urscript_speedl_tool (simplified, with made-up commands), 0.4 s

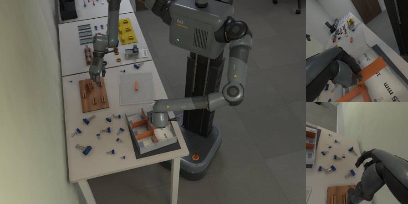R -327 1157 1217, 0 100 0, -31 0 -95, 40, tips 17 8 117, 27 85 118, 6 44 75, -13 40 67. L -16 1284 1002, -1 100 10, 33 10 -94, 0, tips 17 -40 123, 24 -53 125, 6 -53 125, -14 -43 56. Base. Camera 1383, -2 74 67, 100 3 0

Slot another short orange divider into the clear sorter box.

right: speedl(in_tool([0.000, 0.000, 0.000, 0.00, 0.00, 0.00]), a=5)
right: rq_move(148)
right: set_thumb([0.000, 0.000, 0.000])
right: set_index([0.000, 0.000, 0.000])
right: set_middle([0.000, 0.000, 0.000])
right: set_ring([0.000, 0.000, 0.000])
left: speedl(in_tool([-0.004, 0.001, 0.018, 0.01, 0.05, -0.01]), a=5)
left: rq_move(255)
left: set_thumb([0.000, 0.000, 0.000])
left: set_index([0.000, 0.000, 0.000])
left: set_middle([0.000, 0.000, 0.000])
left: set_ring([0.000, 0.000, 0.000])
set_base([0.000, 0.000, 0.000])
